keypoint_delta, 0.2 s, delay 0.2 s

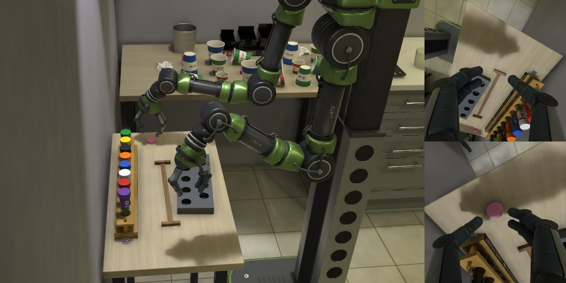R -192 1049 1677, 1 100 -1, 98 -1 -22, 43, tips 0 -31 145, 12 30 147, -12 29 147. L -24 912 1149, 0 100 0, -89 1 -46, 44, tips 0 31 145, 12 -30 147, -12 -30 146. Base. Camera 1984, 2 54 84, 100 -4 0

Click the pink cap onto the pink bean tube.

R501505500504501500495501501t500500500i500500500m500500500 L500500500505500502497500498t500500501i500500500m500500500 B500500500
